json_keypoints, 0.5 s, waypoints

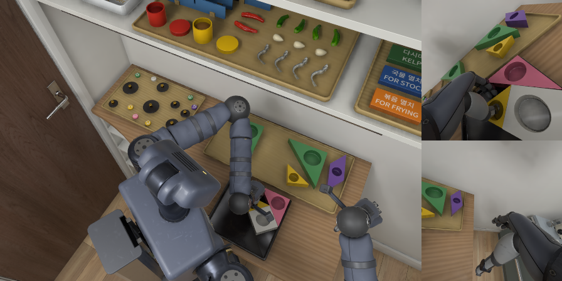R 492 -260 1077, 0 0 -100, 100 0 0, 96, tips 15 -12 123, 21 106 124, 4 106 125, -13 107 122, -28 104 102. L 353 3 853, 3 1 -100, -91 -41 -3, 18, tips 15 -30 124, 24 -63 125, 6 -64 125, -10 -41 64, -22 -39 58. Base. Camera 1 -294 2043, 26 44 -86, 84 -55 -3
{"right": {"points": [491.7, -260.2, 1197.0, 433.7, -260.2, 1077.0, 549.7, -260.2, 1077.0], "thumb": [15.0, -12.1, 123.1], "index": [21.1, 105.7, 124.2], "middle": [4.0, 106.3, 125.3], "ring": [-12.5, 106.7, 121.6], "little": [-28.1, 104.4, 102.2]}, "left": {"points": [350.0, 2.6, 972.7, 336.0, -4.6, 852.3, 370.9, 11.1, 853.3], "thumb": [14.9, -30.2, 124.1], "index": [23.5, -63.5, 125.4], "middle": [6.4, -63.5, 125.2], "ring": [-10.1, -40.6, 64.3], "little": [-21.8, -39.3, 58.4]}, "base": [0.0, 0.0, 0.000]}

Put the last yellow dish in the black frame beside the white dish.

{"right": {"points": [491.4, -260.0, 1197.0, 433.4, -260.0, 1077.0, 549.4, -260.0, 1077.0], "thumb": [14.9, -12.0, 123.1]}, "left": {"points": [358.4, 2.0, 1003.5, 344.2, -4.9, 883.1, 379.2, 10.3, 884.1], "thumb": [14.8, -29.9, 124.1], "index": [23.5, -63.6, 125.3], "middle": [6.3, -63.6, 125.2], "ring": [-10.1, -40.6, 65.2], "little": [-21.5, -39.3, 58.7]}, "base": [-0.2, 0.0, 0.000]}
